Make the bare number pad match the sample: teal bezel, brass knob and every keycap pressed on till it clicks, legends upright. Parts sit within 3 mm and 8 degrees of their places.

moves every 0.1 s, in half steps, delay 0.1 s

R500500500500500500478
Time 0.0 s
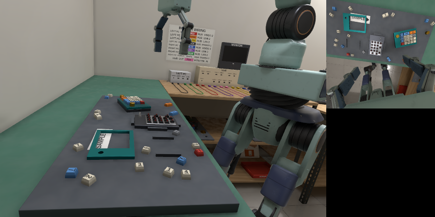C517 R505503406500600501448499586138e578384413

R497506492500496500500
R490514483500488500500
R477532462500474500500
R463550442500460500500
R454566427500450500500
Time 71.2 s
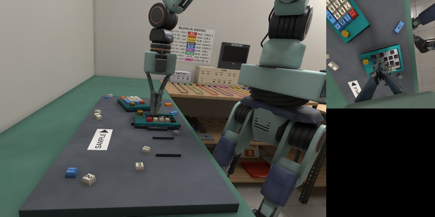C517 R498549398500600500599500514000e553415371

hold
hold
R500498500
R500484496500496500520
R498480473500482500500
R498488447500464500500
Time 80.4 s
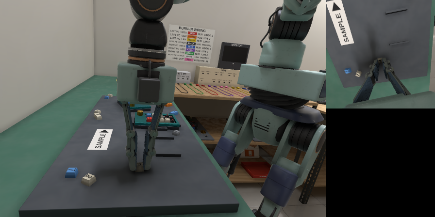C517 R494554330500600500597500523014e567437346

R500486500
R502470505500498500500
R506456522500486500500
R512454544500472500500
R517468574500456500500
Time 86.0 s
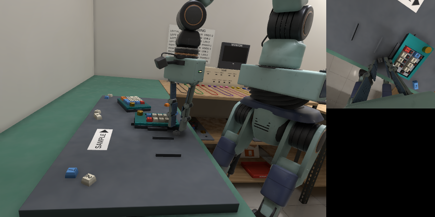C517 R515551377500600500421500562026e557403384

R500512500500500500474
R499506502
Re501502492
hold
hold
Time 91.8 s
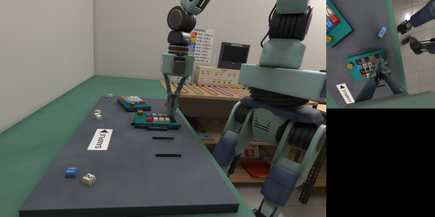C517 R512549400500600500599500514000e559410372

R498484495500496500520
R486480477500486500500
R471488454500474500500
R452496426500458500500
R441500407500446500500
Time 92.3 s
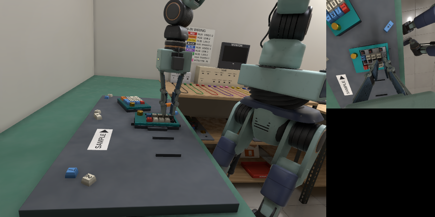C517 R508546393500600500596500528025e561409371

R433500395499440502500
R434500393499438502500e491538468
R432498396499440502500
R433498395499440502500
R434500397499440502500
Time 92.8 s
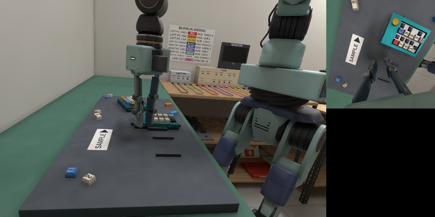C517 R490546365500600501566499575026e559419363

R433500395497438501500
R433500395497440501500
R434500397497442501500
R435506400499442502500
R440514410498448504500
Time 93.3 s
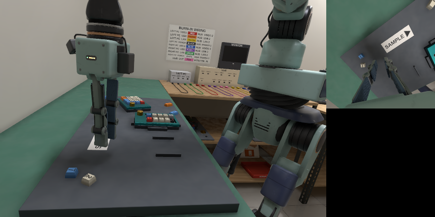C517 R473546336501600501515499599026e549435359

R452518426497458503500
R467516450497472501500
R482510475497486501500
R492504492
hold
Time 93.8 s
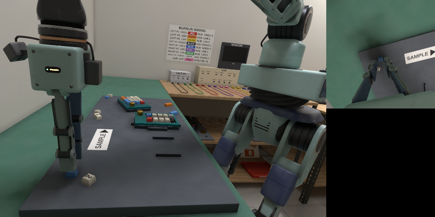C517 R464550323500600501487499599026e539456361

hold
R499514502
R499524502
R498524504
R497514501500502500474
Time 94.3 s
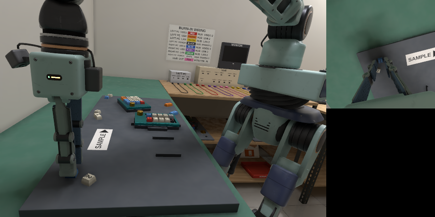C517 R464553323500600500487500599026e539457361

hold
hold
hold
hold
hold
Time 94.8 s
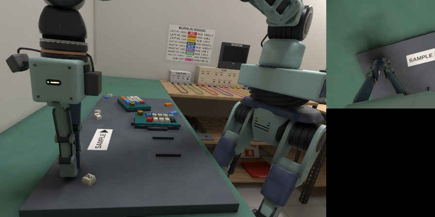C517 R464554323500600500488500599014e538458362

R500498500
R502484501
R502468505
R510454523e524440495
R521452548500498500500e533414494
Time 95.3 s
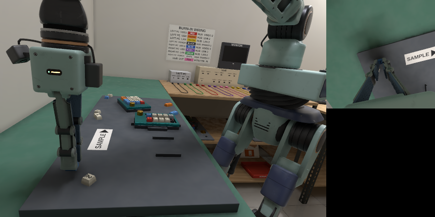C517 R464550324500600500488500599014e539455361

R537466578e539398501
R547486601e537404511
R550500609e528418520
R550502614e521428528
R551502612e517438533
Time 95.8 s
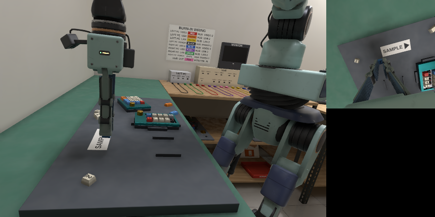C517 R474544348499600499487501599014e549430363

R552502616e513442538
R552500616e509448541
R548500609501498498500e506454544
R548502609
R545502601
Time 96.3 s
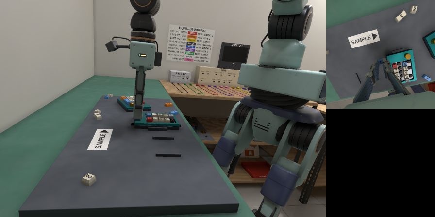C517 R488544378499600499486501599014e552414375

R532502574
R520500545
R509500521
R501500507
hold
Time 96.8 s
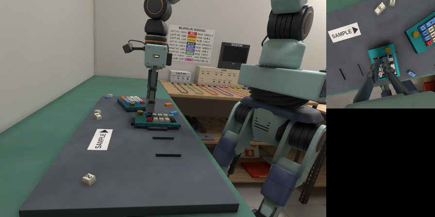C517 R494544393500600499486501599014e552407383

hold
R500510500
R499520502
R499522502
R500514500500500500510
